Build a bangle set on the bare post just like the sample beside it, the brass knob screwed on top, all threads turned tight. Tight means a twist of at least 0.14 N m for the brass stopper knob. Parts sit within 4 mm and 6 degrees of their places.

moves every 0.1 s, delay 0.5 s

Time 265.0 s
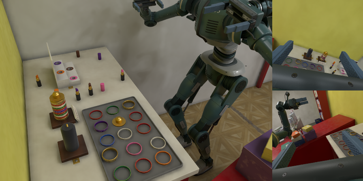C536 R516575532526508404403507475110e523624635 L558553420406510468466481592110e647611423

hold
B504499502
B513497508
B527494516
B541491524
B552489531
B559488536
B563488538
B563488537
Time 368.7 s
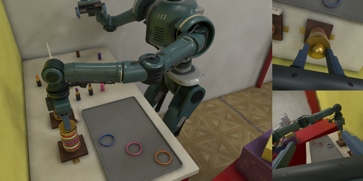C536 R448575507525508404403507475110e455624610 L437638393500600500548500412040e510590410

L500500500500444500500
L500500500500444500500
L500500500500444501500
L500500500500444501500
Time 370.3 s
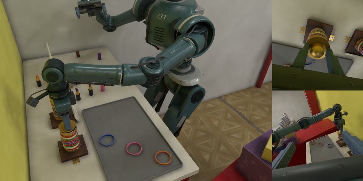C536 R448575507525508404403507475110e455624610 L437638393500600499448501585040e510594411

L500500500500444500500
L500500500500443500500
L500500501500444500500e499506502
L500500500500444500500
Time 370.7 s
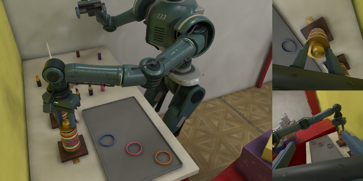C536 R448575507525508404403507475110e455624610 L438638393500600499402500522040e510595411

L499500500500446500500
L500500500500455500500
L500500500500467500500
L500500500500482500500
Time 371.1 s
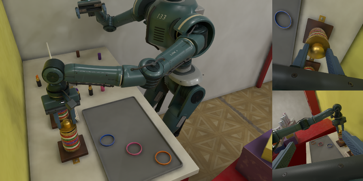C536 R448575507525508404403507475110e455624610 L437638393500600500417500445040e509596411

L500500500
hold
L500500500500500500479
hold
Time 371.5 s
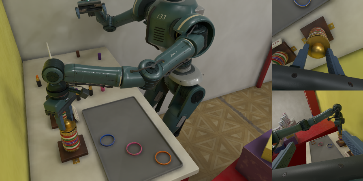C536 R448575507525508404403507475110e455624610 L437638393500600500476500403040e509597412

hold
hold
L500500500500504500500
L500500500500522500500
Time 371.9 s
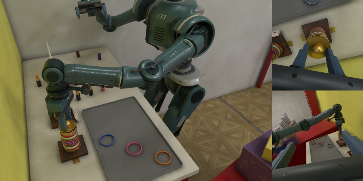C536 R448575507525508404403507475110e455624610 L437638393500600499492499400040e509598412

L500500500500541500500
L500500500500552500500
L500500500500554500500
L500500500500554500500
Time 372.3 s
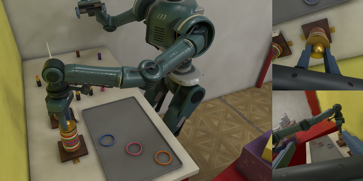C536 R448575507525508404403507475110e455624610 L437638393500600499492499400029e509598412

L500500500500554500500
L500500500500555500500
L500500500500554500500
L500500499499554500500
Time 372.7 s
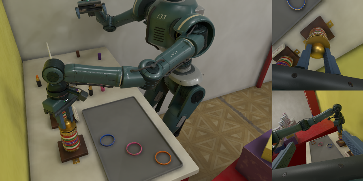C536 R448575507525507404403507475110e455624610 L437638393500600500446500416029e509597412

L500500499499554500500
L500500499499554500500
L499500500500554500500
L499500500499554500500
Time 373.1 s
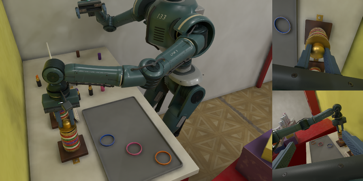C536 R448575507525507404403507475110e455624610 L437638393500600500402500478029e510596411

L499500500499554500500
L499500500499555500500
L499500500499554500500
L499500500499554500500
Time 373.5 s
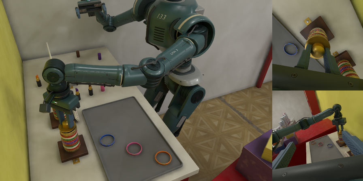C536 R448575507525507404403507475110e455624610 L438638393500600500415500552029e510594410

L499500500499554500500
L499500500499555500500
L499500501500555500500
L499500501500555500500
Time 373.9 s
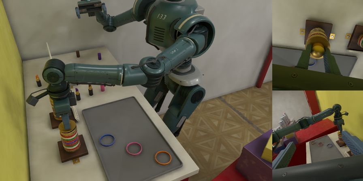C536 R448575507525508404403507475110e455624610 L438638393500600500476500597029e510593410

L499500501500554500500
L499500501500554500500
L499500501500554500500
L500500501499555500500
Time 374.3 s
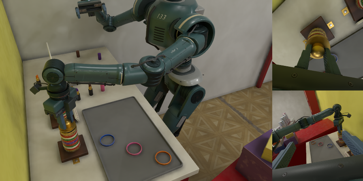C536 R448575507525508404403507475110e455624610 L438638393500600500550500586029e510592410

L500500501499554500500
L500500501500554500500
L500500501500554500500
L500500501500554499500
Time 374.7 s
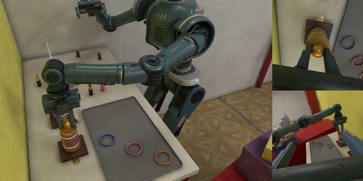C536 R448575507525508404403507475110e455624610 L438638393500600500596500526029e510592410

L500500501500551499500
L500500501500532500500
L500500501500513500500
hold
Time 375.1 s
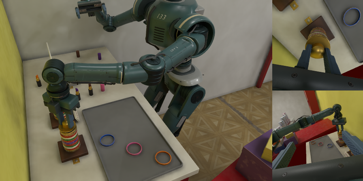C536 R448575507525508404403507475110e455624610 L437638393500600499587500451029e511591410

hold
L501500501500500500511
hold
hold
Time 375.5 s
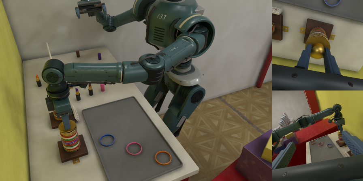C536 R448575507525508404403507475110e455624610 L437638393500600500539500408029e510590410

hold
L500501499500496500500
L500501499500479500500
L500500500500460500500
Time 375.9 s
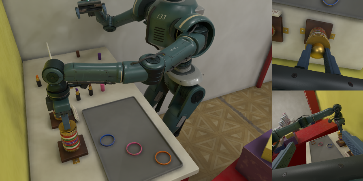C536 R448575507525508404403507475110e455624610 L437638393499600500536500407031e511590410

L500500500500449500500e497504501
L500500500500447500500
L500500500500448500500
L500499500500447500500
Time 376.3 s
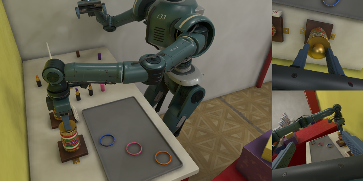C536 R448575507525508404403507475110e455624610 L438638393500600500538500408040e511590410

L500500500501448500500
L500500500501448500500
L500500500500447500500
L500500500500448500500
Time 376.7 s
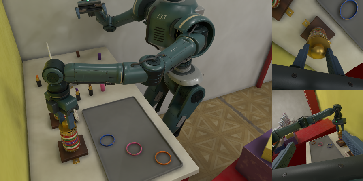C536 R448575507525508404403507475110e455624610 L438638393500600499586500449040e510592410

L500500500500448500500
L500500500500447500500
L500500500500447500500
L500500500500448500500
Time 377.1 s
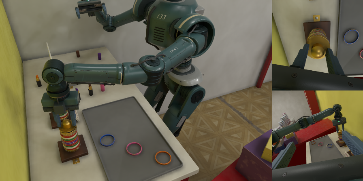C536 R448575507525508404403507475110e455624610 L438638393500600500598500522040e510592410

L500500500500447500500
L500500500500447500500
L500500500500447500500
L500500500500447500500
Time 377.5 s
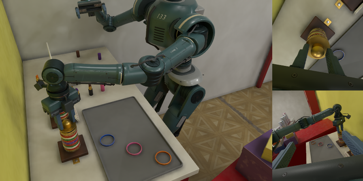C536 R448575507525508404403507475110e455624610 L438638393500600500556500583040e510593410

L500500500500447500500
L500500500500449500500e499507502
L500500500500459500500
L500500500500469500500
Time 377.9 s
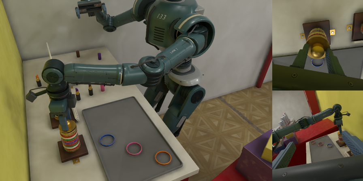C536 R448575507525508404403507475110e455624610 L438638393500600500485500599040e510593410

L500500500500483500500
hold
hold
L499500500500500500479
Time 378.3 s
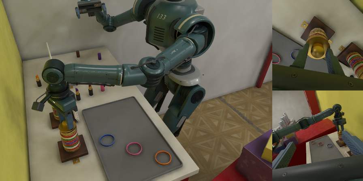C536 R448575507525508404403507475110e455624610 L438638393500600500421500562040e510595411

hold
hold
hold
hold
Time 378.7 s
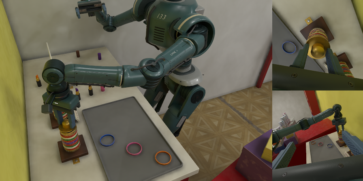C536 R448575507525508404403507475110e455624610 L438638393500600500407500537040e510596411

hold
L500499500500504500500
L500499500500522500500
L500500500499542500500
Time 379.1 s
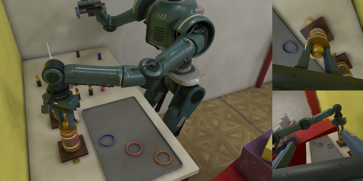C536 R448575507525508404403507475110e455624610 L438638393500600500407500536029e509595411

L500500500499553500500
L500500500500555500500
L500500501500555500500
L500500500500556500500
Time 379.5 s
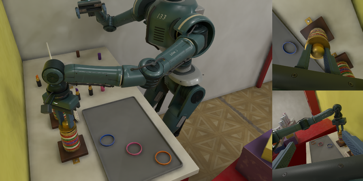C536 R448575507525508404403507475110e455624610 L438638393500600500409500541029e509595411

L500500500500555500500
L500500500500555500500
L500500500499555500500
L500500500499556500500
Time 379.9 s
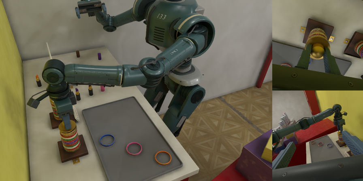C536 R448575507525508404403507475110e455624610 L437638393500600500461500592029e510594411

L500500500499555500500
L500500500499555500500
L500500500500555500500
L500500500500555500500
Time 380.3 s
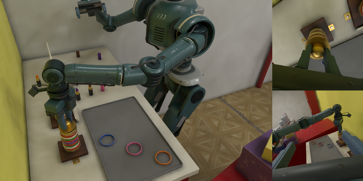C536 R448575507525508404403507475110e455624610 L437638393500600500538500592029e510593410

L500500500500556500500
L500500500500557500500
L500500501500557500500
L500500501499556500500
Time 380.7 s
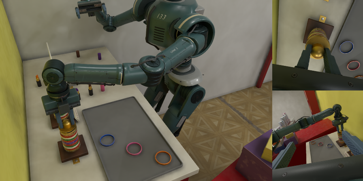C536 R448575507525508404403507475110e455624610 L437638393500600500593500538029e510592410

L500500500499556500500
L500500500500553500500
L499500500500535500500
L499500500500514500500
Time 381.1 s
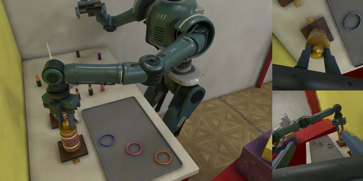C536 R448575507525508404403507475110e455624610 L438638393500600500592500461030e510592410

hold
L500500501500501500500
hold
hold
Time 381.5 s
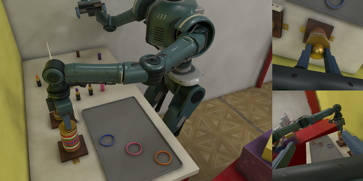C536 R448575507525508404403507475110e455624610 L438638393500600500542500409030e511591410

L500500500500500500521
hold
hold
L500500500
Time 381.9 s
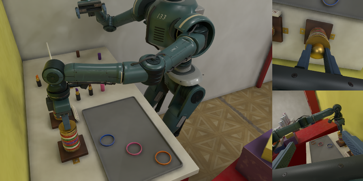C536 R448575507525508404403507475110e455624610 L437638393500600500537500407029e511591410

hold
hold
L500498500
L500490500500496500500
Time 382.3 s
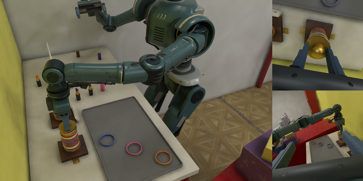C536 R448575507525507404403507475110e455624610 L437638393500600500537500407045e511591410

L501480500500492500500
L504470502500487500500
L509465504500485500500
L519469508500483500500
L529478512500483500500
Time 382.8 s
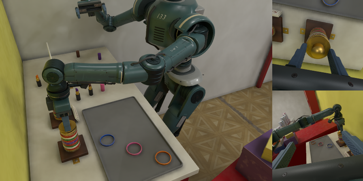C536 R448575507525508404403507475110e455624610 L437638393500600500537500407050e511591410

L535486514500483500500
L538490515501483499500e536498480
L538492516501483499500e534495483
L536493516501484499500e533493486
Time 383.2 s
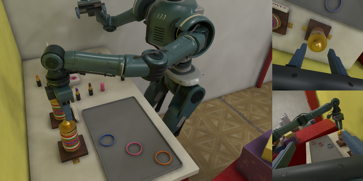C536 R448575507525507404403507475110e455624610 L440625394499600499554500416050e512586409

L528495513501488500500e527496490
L520496509501491500500e517496494
L511499505
hold
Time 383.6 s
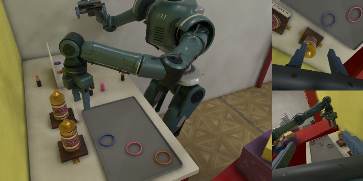C536 R448575507525507404403507475110e456624610 L454619400500600499573500432050e525585400

L500500500500500499500
hold
hold
hold
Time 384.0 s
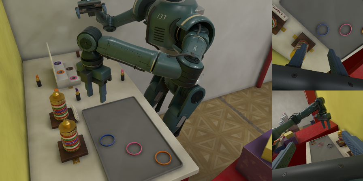C536 R448575507525507404403507475110e455624610 L465617405499600499583500445050e536583396

hold
hold
hold
hold
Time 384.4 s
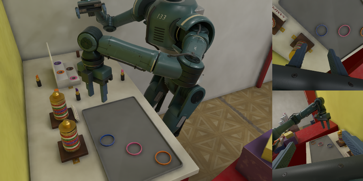C536 R448575507525507404403507475110e455624610 L465617405500600499583500445050e537583396

hold
hold
hold
hold
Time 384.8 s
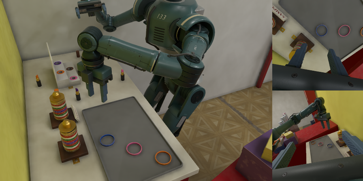C536 R448575507525508404403507475110e455624610 L465617405500600499583500445050e537583396

hold
hold
hold
hold
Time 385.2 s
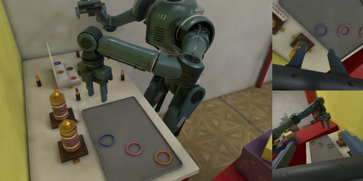C536 R448575507525508404403507475110e455624610 L465617405500600499583500445050e537583396

done
